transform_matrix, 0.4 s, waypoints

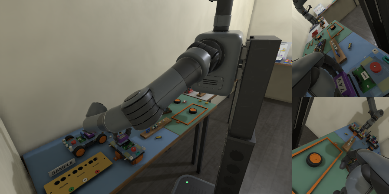R 267 -369 121, 0 1 -100, 12 99 1, 31, tips 17 14 109, 27 79 110, 6 44 75, -13 40 67. L 422 288 92, 1 -1 -100, 26 97 -1, 52, tips 16 -12 124, 27 -80 125, 6 -80 125, -14 -42 57. Base. Camera -37 802 632, 46 -78 -42, -87 -49 -4
right matrix: -0.993 0.117 -0.004 0.267 0.117 0.993 0.006 -0.369 0.005 0.005 -1.000 0.121; gripper: 0.031; thumb: 0.017 0.014 0.109; index: 0.027 0.079 0.110; middle: 0.006 0.044 0.075; ring: -0.013 0.040 0.067
left matrix: -0.965 0.262 0.007 0.422 0.262 0.965 -0.011 0.288 -0.010 -0.008 -1.000 0.092; gripper: 0.052; thumb: 0.016 -0.012 0.124; index: 0.027 -0.080 0.125; middle: 0.006 -0.080 0.125; ring: -0.014 -0.042 0.057
base: 0.000 0.000 0.000

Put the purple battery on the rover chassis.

right thumb: 0.017 0.013 0.109; index: 0.027 0.079 0.111
left matrix: -0.965 0.262 0.009 0.422 0.262 0.965 -0.007 0.287 -0.011 -0.004 -1.000 0.090; gripper: 0.037; thumb: 0.020 -0.041 0.119; index: 0.026 -0.066 0.123; middle: 0.006 -0.066 0.121
